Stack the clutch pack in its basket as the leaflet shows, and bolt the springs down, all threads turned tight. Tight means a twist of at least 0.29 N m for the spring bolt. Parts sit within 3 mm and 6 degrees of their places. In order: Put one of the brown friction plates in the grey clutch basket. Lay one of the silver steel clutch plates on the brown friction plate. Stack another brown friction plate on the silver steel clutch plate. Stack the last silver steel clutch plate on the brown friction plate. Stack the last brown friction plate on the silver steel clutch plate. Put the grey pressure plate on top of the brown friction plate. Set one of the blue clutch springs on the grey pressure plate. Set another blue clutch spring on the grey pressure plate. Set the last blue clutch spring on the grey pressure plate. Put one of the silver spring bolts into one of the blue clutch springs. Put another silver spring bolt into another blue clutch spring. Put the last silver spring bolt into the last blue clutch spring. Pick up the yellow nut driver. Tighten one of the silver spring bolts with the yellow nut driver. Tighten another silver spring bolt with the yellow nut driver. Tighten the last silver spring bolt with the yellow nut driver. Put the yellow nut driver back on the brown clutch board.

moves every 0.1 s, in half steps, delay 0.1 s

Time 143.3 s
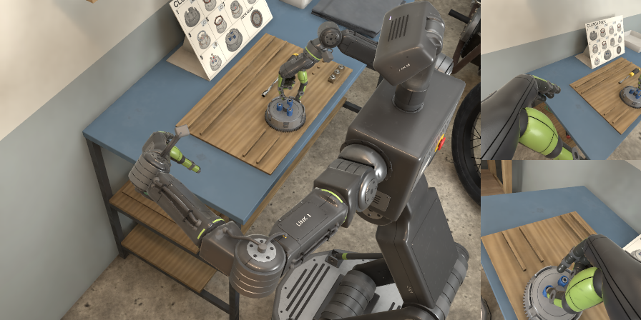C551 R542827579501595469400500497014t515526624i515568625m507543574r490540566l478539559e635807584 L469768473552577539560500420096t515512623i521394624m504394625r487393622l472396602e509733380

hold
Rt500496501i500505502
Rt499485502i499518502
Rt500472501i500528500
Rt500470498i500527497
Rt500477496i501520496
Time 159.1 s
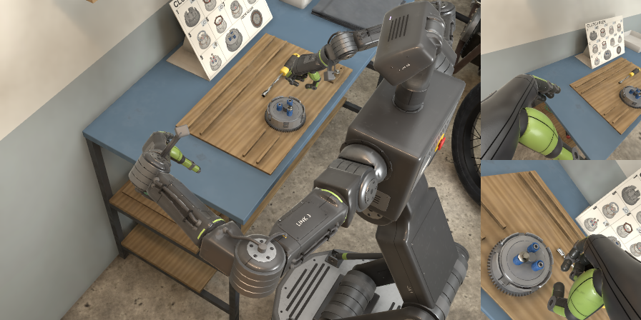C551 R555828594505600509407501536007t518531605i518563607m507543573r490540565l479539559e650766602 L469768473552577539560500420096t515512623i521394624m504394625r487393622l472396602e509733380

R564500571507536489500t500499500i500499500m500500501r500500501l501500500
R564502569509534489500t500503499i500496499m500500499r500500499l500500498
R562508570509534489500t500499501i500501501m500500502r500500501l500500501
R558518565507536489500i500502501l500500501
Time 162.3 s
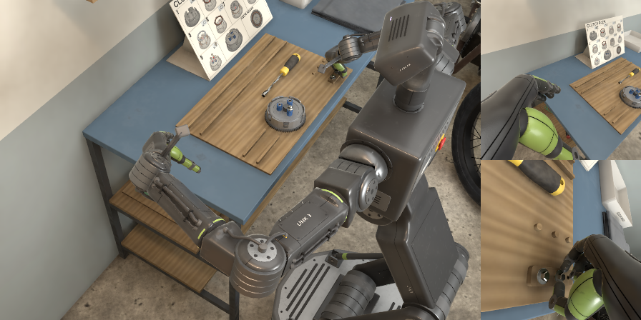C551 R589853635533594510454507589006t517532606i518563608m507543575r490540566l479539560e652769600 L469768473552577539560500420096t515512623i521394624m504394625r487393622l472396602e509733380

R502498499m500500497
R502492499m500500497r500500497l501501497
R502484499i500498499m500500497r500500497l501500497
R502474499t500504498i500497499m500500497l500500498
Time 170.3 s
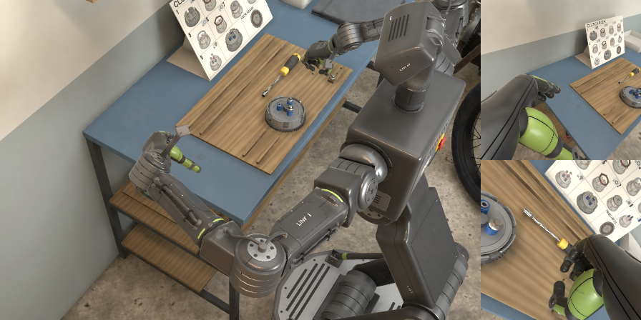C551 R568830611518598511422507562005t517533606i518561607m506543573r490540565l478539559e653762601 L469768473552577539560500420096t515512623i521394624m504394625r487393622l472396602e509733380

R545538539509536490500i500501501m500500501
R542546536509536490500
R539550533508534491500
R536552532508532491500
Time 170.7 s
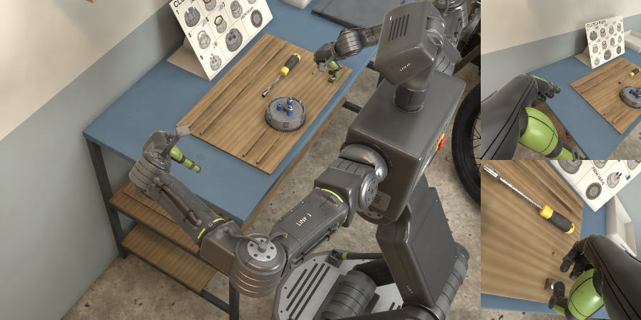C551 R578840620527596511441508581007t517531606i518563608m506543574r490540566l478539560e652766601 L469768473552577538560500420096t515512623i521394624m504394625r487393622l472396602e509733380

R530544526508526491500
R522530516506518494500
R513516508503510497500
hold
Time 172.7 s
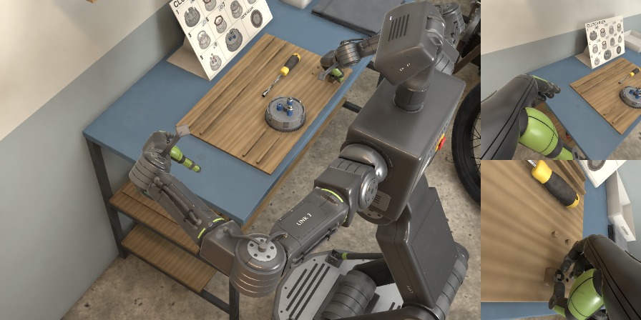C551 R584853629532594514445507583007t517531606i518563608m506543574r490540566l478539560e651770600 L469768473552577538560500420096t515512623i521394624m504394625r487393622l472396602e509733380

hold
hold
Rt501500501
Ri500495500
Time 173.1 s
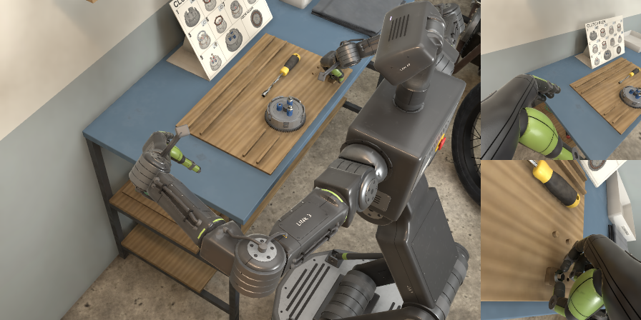C551 R584853629532594514445507583007t517531606i518563608m506543574r490540566l478539560e651770600 L469768473552577539560500420096t515512623i521394624m504394625r487393622l472396602e509733380

hold
Rt500501500i500500499
Rt500504498i500499498m500500499r500500499l501500499
Rt501505498i501497498m500500497r500500497l501500497
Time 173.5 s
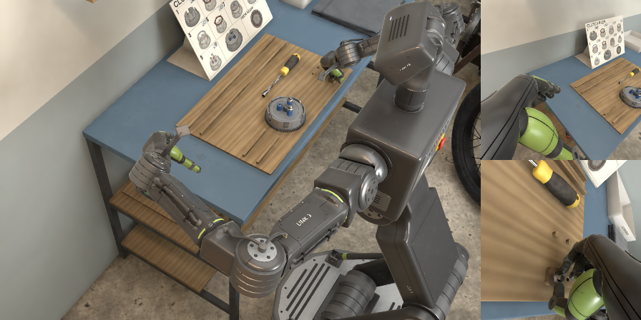C551 R584853629532594514445507583006t517531606i518561608m506543574r490540566l479539560e651770600 L469768473552577539560500420096t515512623i521394624m504394625r487393622l472396602e509733380

hold
R501498502m500500497r500500497l501500497
R501494502m500500497r500500497l500500497
R500488500m500500497r500500497
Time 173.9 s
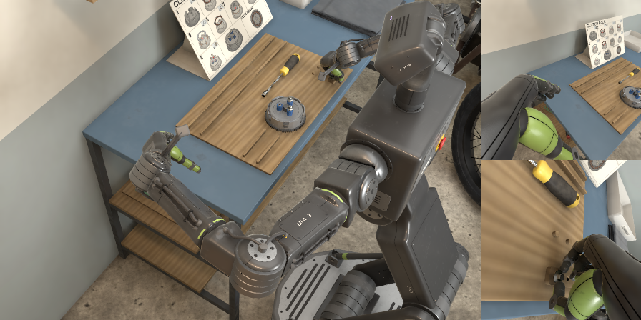C551 R584852629532594514445507583005t517532606i518560607m507544570r490540562l479539556e651770600 L469768473552577539560500420096t515512623i521394624m504394625r487393622l472396602e509733380

R500480500t500505498m500500497r500500497l500500498
R500464500i500497499m500500497r500501497l500501498
R502446499m500500497
R504436499
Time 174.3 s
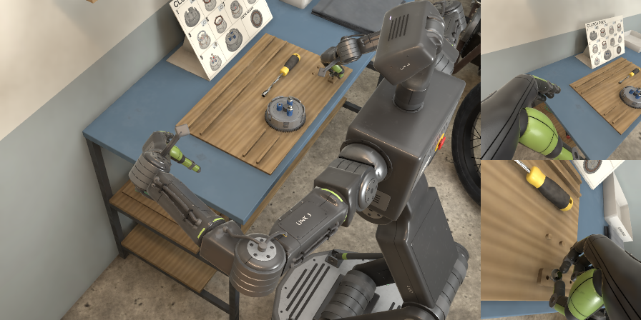C551 R584847629532594514445507583004t517533606i518560608m507544567r490540559l479540553e652768601 L469768473552577538560500420096t515512623i521394624m504394625r487393622l472396602e509733380

R503436497m500501498r499501499l500501499
R502446499
R502464499
R502480499
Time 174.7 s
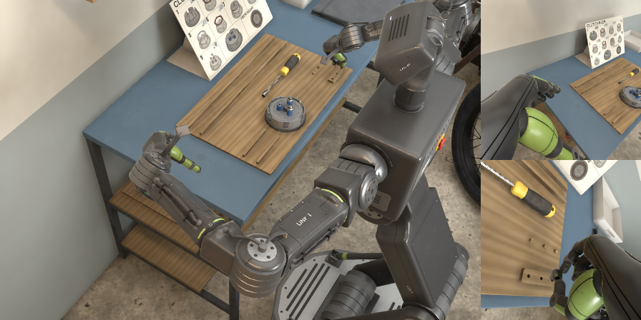C551 R584835629532594514445507583004t517534606i518561608m507545564r490541558l478541552e655761600 L469768473552577538560500420096t515512623i521394624m504394625r487393622l472396602e509733380

R502490499
hold
hold
R490498491500494500500
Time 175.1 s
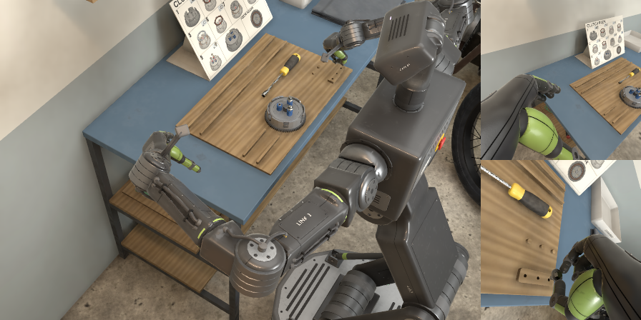C551 R584833629532594514445507583004t517534606i518561608m507545564r490542558l478541552e655760600 L469768473552577538560500420096t515512623i521394624m504394625r487393622l472396602e509733380

R478498478500488500500
R461496460500478500500
R448494448500468500500
R441494440502464499500
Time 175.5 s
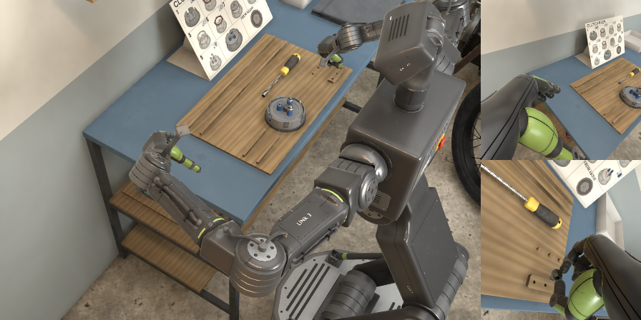C551 R578833623530594517435507576004t517534606i518561608m507545564r490542558l478541552e654763601 L469768473552577538560500420096t515512623i521394624m504394625r487393622l472396602e509733380

R439494440502464499500e467526509
R439494440500464500500e465526508
R439492440498464501500
R441494440498466501500
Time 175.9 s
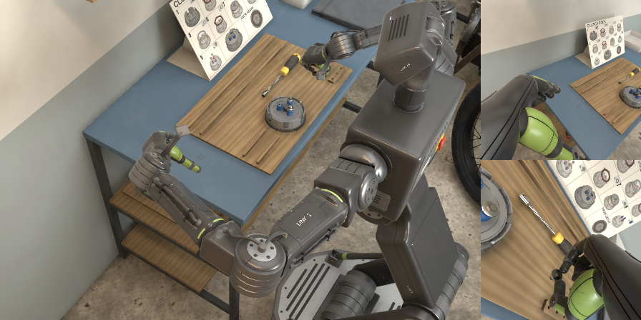C551 R562832609524594526415507552004t517534606i518561608m507545564r490542558l478541552e645771603 L469768473552577538560500420096t515512623i521394624m504394625r487393622l472396602e509733380

R439494440501464502500
R439494440501464502500
R441496440500464500500
R442504442500464500500
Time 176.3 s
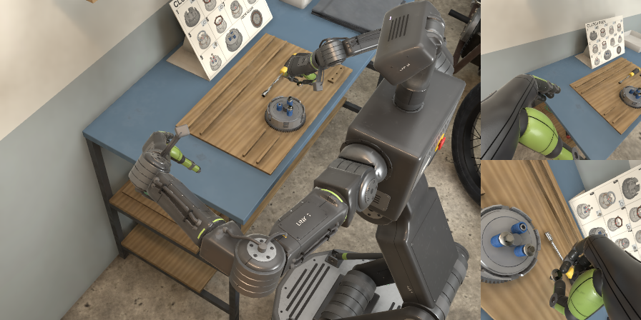C551 R548831596516594531404507528004t517534606i518561608m507545564r490542558l478541552e635778603 L469768473552577538560500420096t515512623i521394624m504394625r487393622l472396602e509733380

R446514447500466500500
R459518459500472500500
R471516472501480502500
R487508486
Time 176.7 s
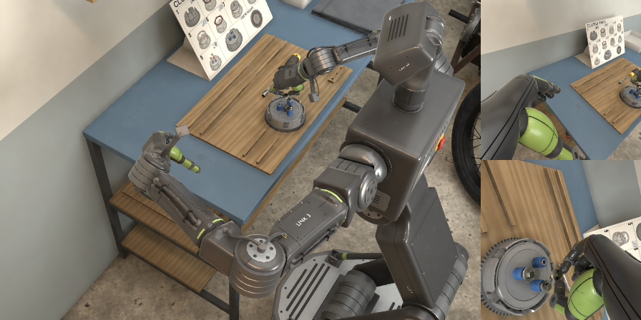C551 R538835587509593534401507507004t517534606i518561608m507545564r490542558l478541552e627784602 L469768473552577539560500420096t515512623i521394624m504394625r487393622l472396602e509733379

R498502494
R503498501498500501500
hold
hold
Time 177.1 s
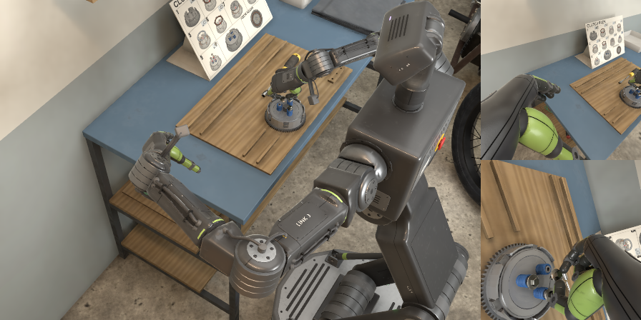C551 R537835587509594534400507506004t517534606i518561608m507545564r490542558l478541552e627784602 L469768473552577539560500420096t515512623i521394624m504394625r487393622l472396602e509733379

hold
hold
R504498501
hold
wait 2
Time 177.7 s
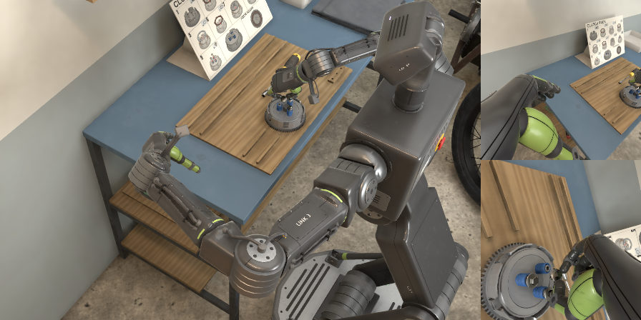C551 R538835587509594534400507506004t517534606i518561608m507545564r490542558l478541552e627784602 L469768473552577539560500420096t515512623i521394624m504394625r487393622l472396602e509733379

R500500500494500502500
R498502501487500505500
R496502501477500508500
R496502501470498510500
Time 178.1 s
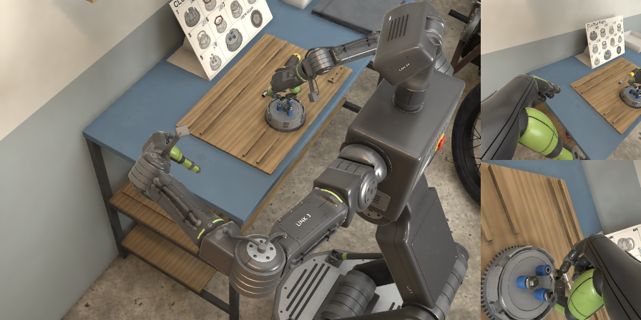C551 R537836586506597525400504505004t517534606i518561608m507545564r490542558l478541552e629783602 L469768473552576539560500420096t515512623i521394624m504394625r487393622l472396602e509733379

R494504502468500511500i501496498r500501499
R494506502472500510500
R496506501481500506500e508490504
R500508500
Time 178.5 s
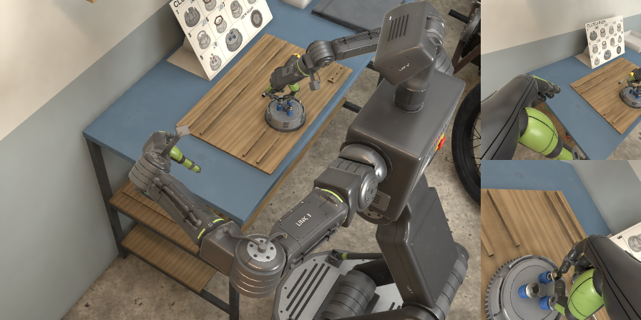C551 R535838586499600505400499505004t517534606i518560608m507545564r490542557l478541552e633781602 L469768473552577538560500420096t515512623i521394624m504394625r487393622l472396602e509733379

R502508499498500501500
R502508499
hold
hold
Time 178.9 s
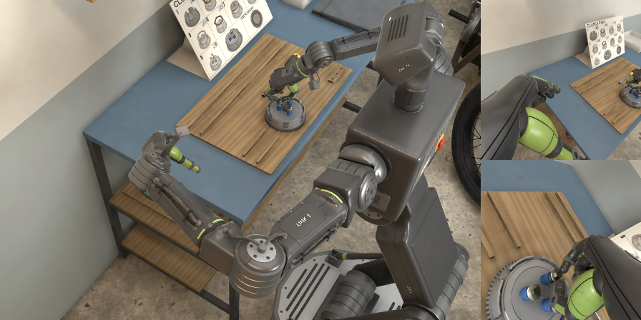C551 R535839586499600504400499505004t517534606i518561608m507545564r490542557l478541552e633781602 L469768473552577539560500420096t515512623i521394624m504394625r487393622l472396602e509733380

hold
Rt500502500
Rt500501500i500499500
Rt500499500i500501500
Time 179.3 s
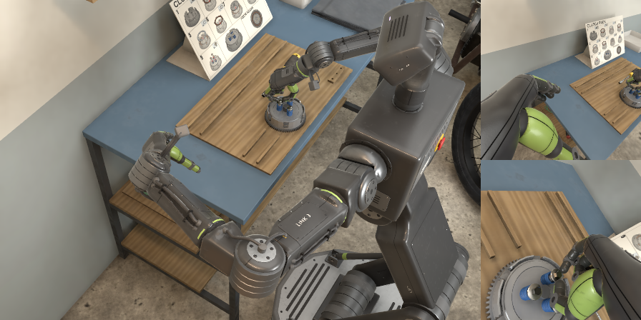C551 R535839586499600504400499505004t517534606i518560608m507545564r490542557l478541552e633781602 L469768473552577539560500420096t515512623i521394624m504394625r487393622l472396602e509733379

Rt500497500i500504500
Rt500495501i500505500
Rt500496500m500500501r500500501l500500501
Ri499502500m500499505r500500502l500500502
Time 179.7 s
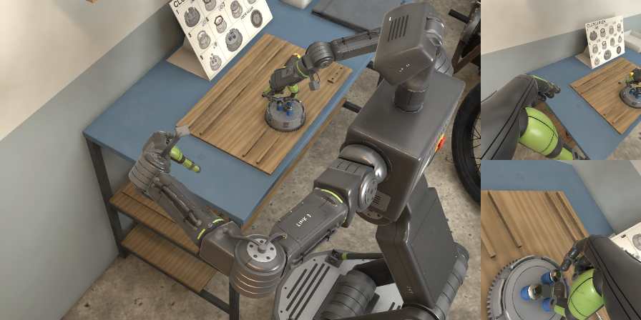C551 R535839586499600504400499505010t517530607i518565608m507545565r490542557l478541552e633781602 L469768473552577539560500420096t515512623i521394624m504394625r487393622l472396602e509733380

Rm500500506r500497504l500500503
Rt500499500m500500506r500497504l501498505
Rm500500505r500498504
hold
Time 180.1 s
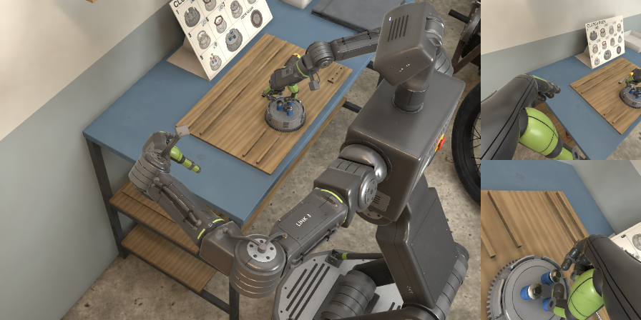C551 R535839586499600504400499505011t517529606i517566608m507544571r490539562l478540557e633781602 L469768473552577539560500420096t515512623i521394624m504394625r487393622l472396602e509733380

Rr500500502l500500502
Rr500500502
R502496499m500500501
R502486499r500501501
R503472501r500501501
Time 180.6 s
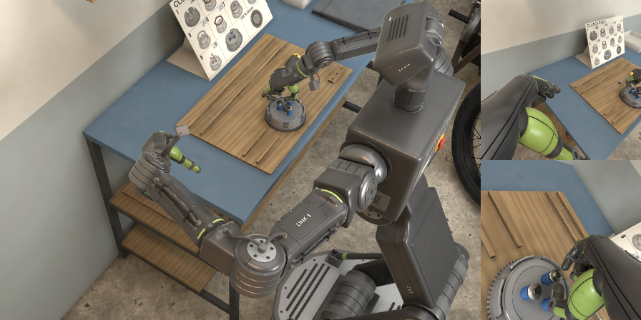C551 R535838586499600504400499505011t517528606i517566608m507544574r490539565l478539559e633781603 L469768473552577538560500420096t515512623i521394624m504394625r487393622l472396602e509733380

R504454501
R504444499
R502452499
R502470499
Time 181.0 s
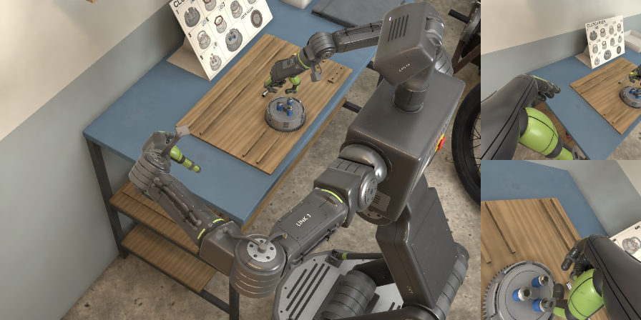C551 R535829586499600505400499505011t517528606i517566608m507544574r490540566l478539559e633778604 L469768473552577538560500420096t515512623i521394624m504394625r487393622l472396602e509733380

R502484499
hold
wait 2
Rt500499502i500501502
Rt501493509i499509511m499501509
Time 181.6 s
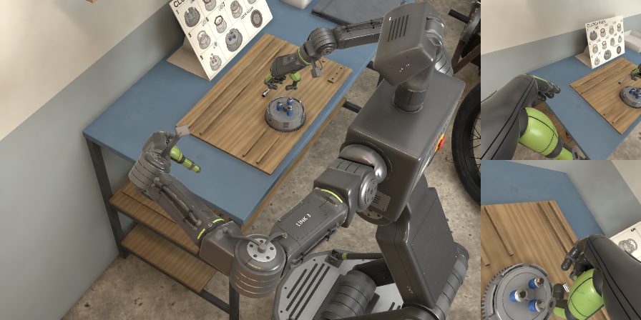C551 R535827586499600504400499505012t517528607i517566608m507544574r490540566l478539559e633777604 L469768473552577538560500420096t515512623i521394624m504394625r487393622l472396602e509733380

Rt502482517i501523517m498514535
Rt501471516i502533513m499537547
Rt499471508i505528504m501557538
Rt498479500i506514499m502543516
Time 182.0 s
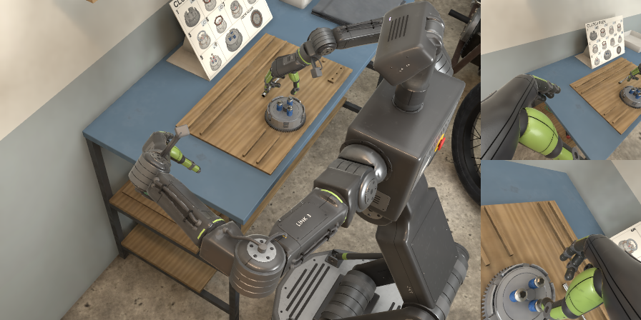C551 R535827586499600504400499505063t519504625i518597626m505567618r490540566l478539559e633777604 L469768473552577539560500420096t515512623i521394624m504394625r487393622l472396602e509733380

Rt497489498i505505499m501526502
Rm500511499
hold
Rt499499500
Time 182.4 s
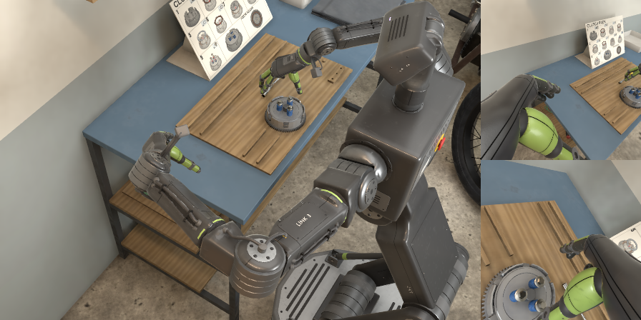C551 R535827586499600504400499505096t516489623i524605625m506605626r490540566l478539559e633777604 L469768473552577539560500420096t515512623i521394624m504394625r487393622l472396602e509733380

R505498509498502501500t500512501i500488501m500489500
R510498522494504502500t500511501
R517498545487508505500t500513501i500489500m500489500
R527500567479512507500i500491499m500489499
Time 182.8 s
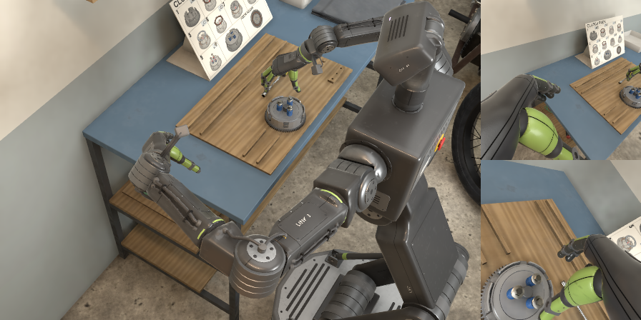C551 R536826591498600499400498508079t515500626i524592626m506594626r490540566l478539559e637774604 L469768473552576539560500420096t515512623i521394624m504394625r487393622l472396602e509733380

R533500584475516507500i500490500m500488500
R535498590475518508500t500503498i500489500m500488500
R536498591474518509500t500509499i500489500m500489500
R535500590473518507500t500511500i500495500m500495500
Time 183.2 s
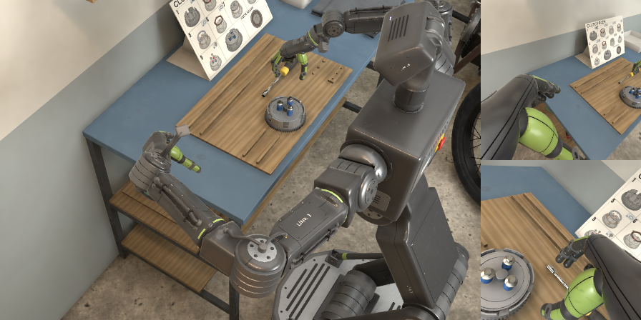C551 R542827606491598484402495520061t515505624i524581626m506581625r490540566l478539559e644769603 L469768473552577539560500420096t515512623i521394624m504394625r487393622l472396602e509733379

R534500592474518509500t500511500i500496500m500496500
R534500588474518509500t500504500i500497500m500497500
R534502588473518507500t500502500i500499500m500498500
R534508586473518507500t500503500i500498500m500498500
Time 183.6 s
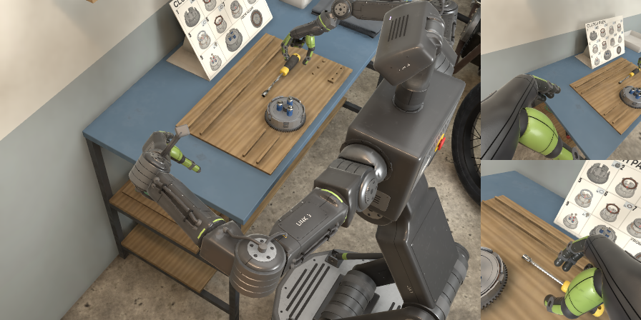C551 R550827628481591464407494536044t515516624i524575626m506575625r490540566l478539559e647769603 L469768473552577539560500420096t515512623i521394624m504394625r487393622l472396602e509733380

R532518582475518508500t500510499i499495499m500495499r500500498l501500498
R532530580475518508500t500502500i500501500m500501500r500500501l501500500
R530540574475516507500m500502500r500500501
R525542566477516506500r500500501
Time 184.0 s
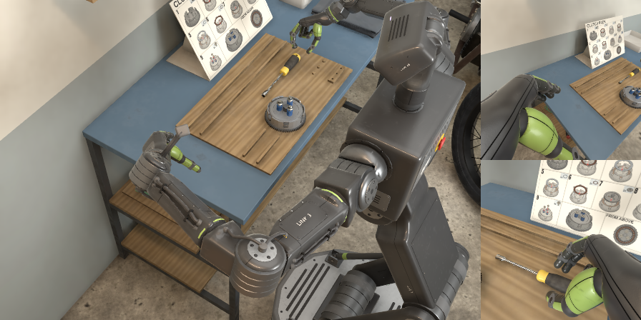C551 R556832643471583452412496547037t515521624i523573625m506574625r490540566l479539559e642775602 L469768473552577538560500420096t515512623i521394624m504394625r487393622l472396602e509733380

R521538554481514506500i500501500
R517528537487510505500
R511514520494506500500
R506504506497502499500
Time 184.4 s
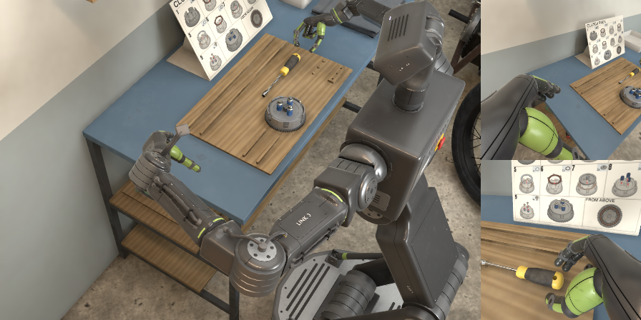C551 R559839653463574444416499555042t515519624i524575625m506575625r490540566l479539559e626783603 L469768473552577538560500420096t515512623i521394624m504394625r487393622l472396602e509733379

R504500501
hold
hold
R492502494
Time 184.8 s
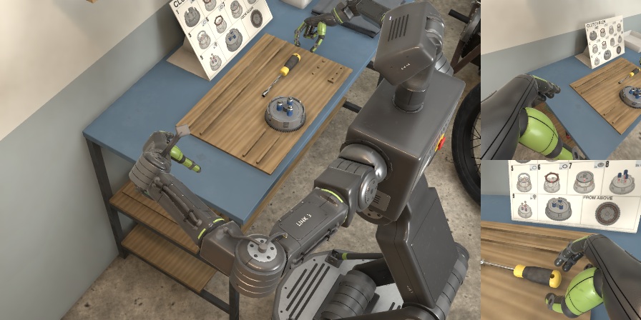C551 R560839654463574444416500555042t515519624i524575625m506575625r490540566l479539559e625783603 L469768473552577538560500420096t515512623i521394624m504394625r487393622l472396602e509734379

R482504489
R468510479502500499500
R458516476e492506496
R461522478e480508498
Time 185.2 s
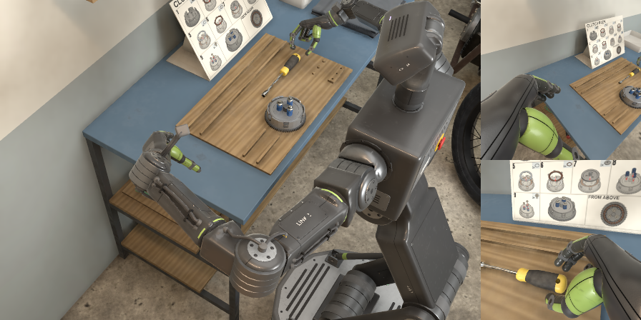C551 R553842650464575444416500555042t515519624i524575625m506575625r490540566l479539559e624784602 L469768473552577538560500420096t515512623i521394624m504394625r487393622l472396602e509733379

R471524484
R484528491
R497528497t500505500i500495500m500495500
R501522497
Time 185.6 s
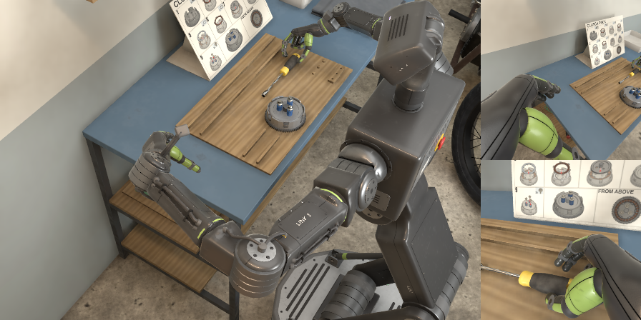C551 R549848648463575444416500555040t515519624i524574625m506574625r490540566l479539559e618787601 L469768473552577538560500420096t515512623i521394624m504394625r487393622l472396602e509733379

R502516499t500505500i500495500m500495500
Rt499500500i500495500m500495500
Ri500495500m500495500
Rt500498500i500495500m500495500
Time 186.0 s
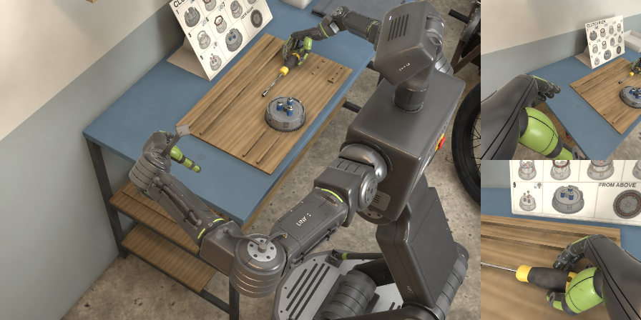C551 R549851648463575444416500555031t515522625i524567626m506568625r490540566l479539559e615788600 L469768473552577538560500420096t515512623i521394624m504394625r487393622l472396602e509733379

Ri500494500m501500500
Ri500494500m500501500
Rt500505499i500499499m500499499
Rt501510499i499498499m500496499r500500498l500500499
